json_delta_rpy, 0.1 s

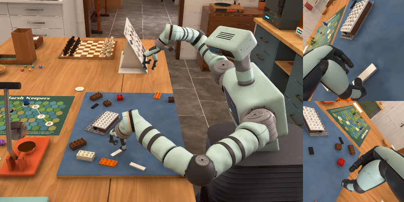R 507 -289 210, 0 0 -100, 100 0 0, 11, tips 13 23 104, 13 56 105, 5 37 63. L 642 136 46, 0 0 -100, -70 72 0, 16, tips 14 -19 91, 14 -59 92, 5 -36 63. Base. Camera 566 1036 775, -5 -87 -50, -100 4 3

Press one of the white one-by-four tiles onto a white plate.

{"right": {"grip": 0.15}, "left": {"position": {"x": 0.1, "y": 0.0, "z": -5.1}, "grip": 0.19}}
